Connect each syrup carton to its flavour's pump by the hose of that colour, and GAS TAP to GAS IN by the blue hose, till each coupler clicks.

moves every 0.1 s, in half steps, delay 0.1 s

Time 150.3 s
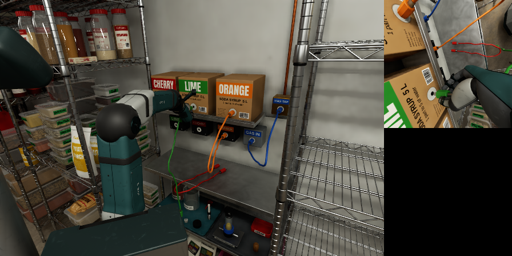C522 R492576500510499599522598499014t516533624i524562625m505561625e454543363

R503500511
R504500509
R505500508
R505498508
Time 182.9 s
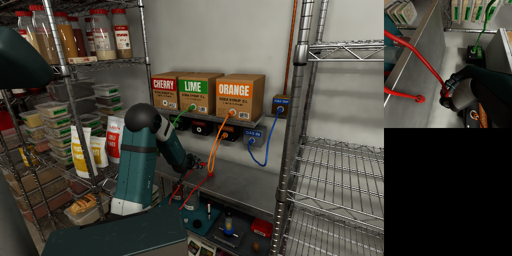C522 R502644480568562539461486591015t514533623i524563625m506564625e459546376

R479398453493498500500
R492390470493500500500
R502384485494502503500
R507382492494502503500
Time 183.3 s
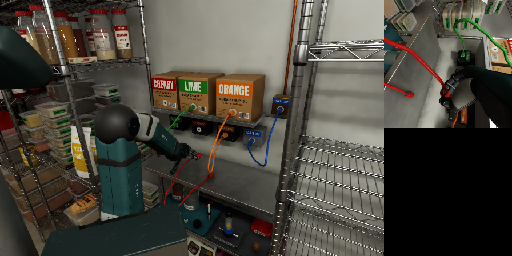C522 R499623472568563537460490591015t514533624i523563625m507564625e452542355

R509380496495502501500
R510382499495502501500
R507382500495502501500
R506382501495500501500
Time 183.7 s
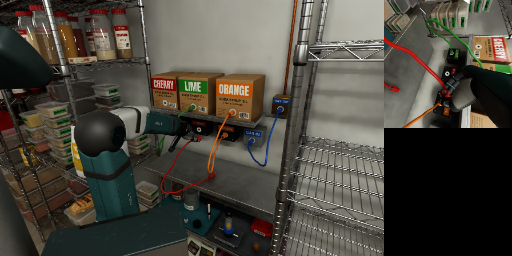C522 R500601471567566534461492592015t514533624i523563625m507564625e449543347

R502382501496500500500
R497384501497500501500
R489386498497498501500
R480386498497496501500t501515495i499493498m499489496
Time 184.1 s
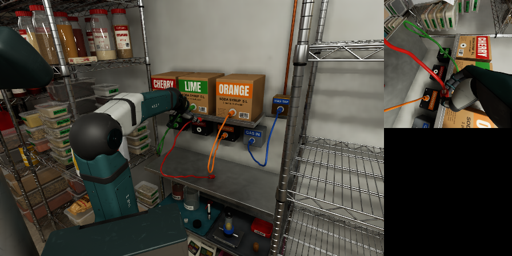C522 R500577471567567532461495592015t514533624i523563625m507564625e448543345

R474386496498494499500t500513496i500494498m499490496
R470386496501494498500t500512496m500491496
R468388495501492498500t500515495i499493498m500490496
R468390495498492499500t500513496i499494498m500491496
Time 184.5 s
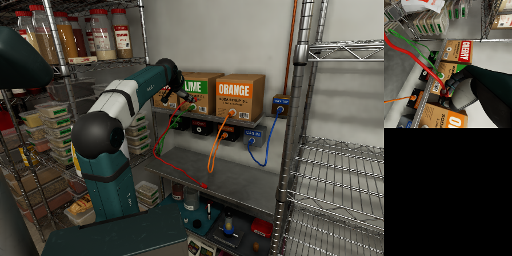C522 R495554470566567534457496590015t514533624i524563625m506564625e449543347

R464392497498492499500t500515495m500490496
R453402505500488500500t501517494i499493498m500489496
R433436523501482498500t501518494i499492498
R413474541501476498500
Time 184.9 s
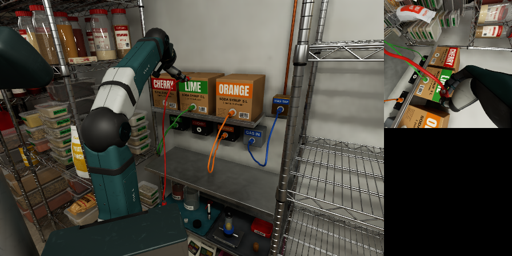C522 R487532470564567538451497587015t514533624i524563625m507564625e451542353

R401498553501474498500m499489495
R397508555500474500500
R395512556498474499500
R394514558498474499500
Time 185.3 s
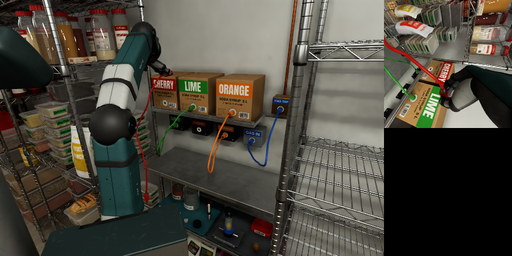C522 R469529479558566548437498578015t514533624i524562625m507563625e452543360

R394514558501476498500
R395516559501478498500
R406532561498480499500
R420554564498484499500
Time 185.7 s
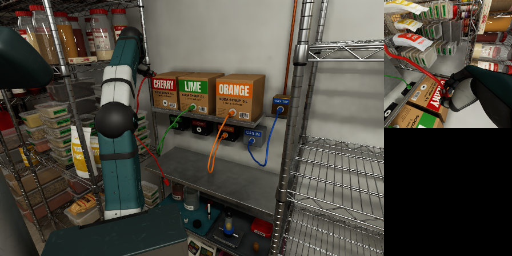C522 R449531491550565557425499566015t514533624i524562625m507563625e450544371

R442576563498490499500
R463592559499494497500
R484600558
R501600557499500497500
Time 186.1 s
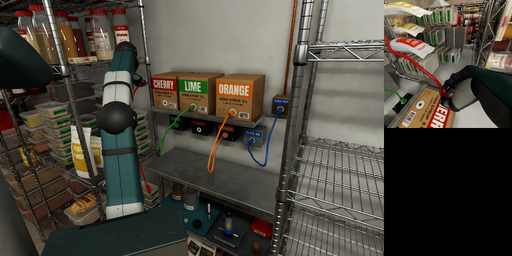C522 R437545504546566560420501560015t514533624i524562625m507563625e448546379

R522598553498504499500
R541592552498508499500
R551578551498510499500
R550564553498508499500
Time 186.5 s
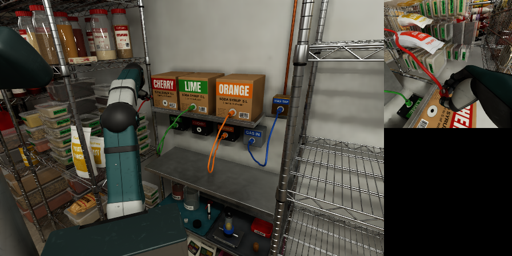C522 R441565516548566558422503562015t514533624i524562625m507563625e448548384

R543546549498508499500
R535528539500506500500
R520510521
R508502507
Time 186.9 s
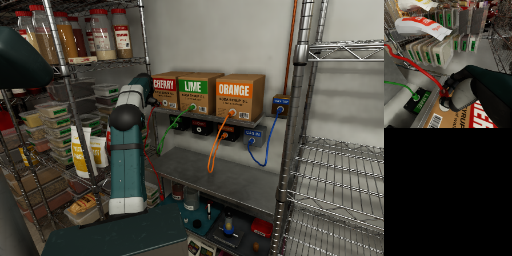C522 R450576526552566554425504567015t514533624i524562625m507563625e450552393

hold
hold
R500500500500500500500
Rt502519493i498492497
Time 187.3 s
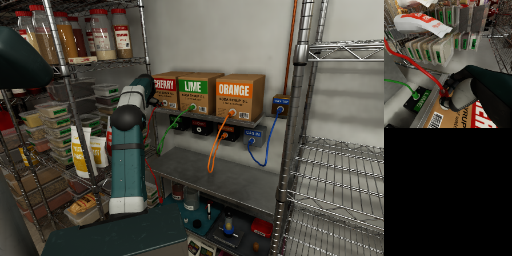C522 R451576526552566555426504567015t514533624i524562625m507563625e450552393

hold
hold
hold
hold
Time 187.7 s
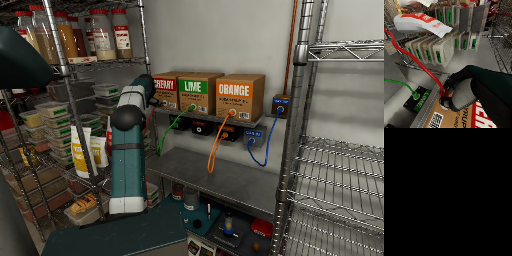C522 R451576526552565555425504567015t515533624i524563625m507563625e450552393

hold
hold
hold
hold
